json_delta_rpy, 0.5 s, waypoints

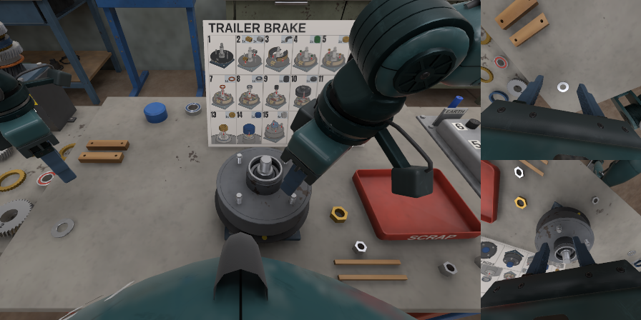R 321 -90 176, 16 15 -98, -68 73 0, 46. L 389 336 123, -1 -1 -100, -68 -73 2, 66. Base. Camera 108 0 452, 66 0 -75, 0 -100 0

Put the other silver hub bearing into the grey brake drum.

{"right": {"position": {"x": 0.0, "y": 0.0, "z": 0.2}}, "left": {"position": {"x": -0.1, "y": 0.2, "z": -0.1}, "rotation": {"roll": 0.0, "pitch": 0.0, "yaw": -0.1}}, "base": {"forward": -11.0, "left": 7.4, "turn_left": -6.9}}
